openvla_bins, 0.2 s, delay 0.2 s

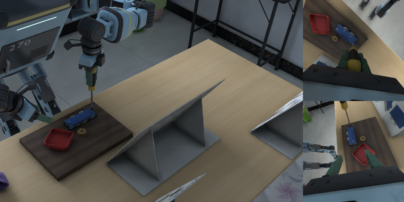R -376 44 1440, 44 28 85, 70 49 -52, 70. L -219 -79 1536, -9 78 62, 33 -56 76, 29. Base. Camera 1895, 8 -77 -63

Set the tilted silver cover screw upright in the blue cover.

128 128 128 128 128 128 161 128 128 128 121 190 179 0 128 128 128
